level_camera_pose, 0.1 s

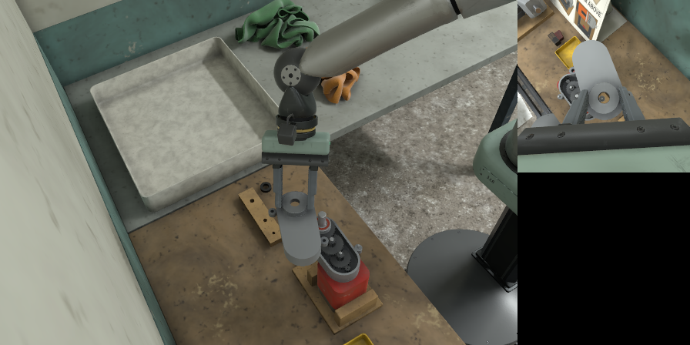R 2 713 486, -7 84 -53, -99 0 13, 45. Camera 987, -7 79 61, 100 9 0
R500678372493584447401500513045

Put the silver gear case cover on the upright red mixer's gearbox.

R507676372501584446400500497035
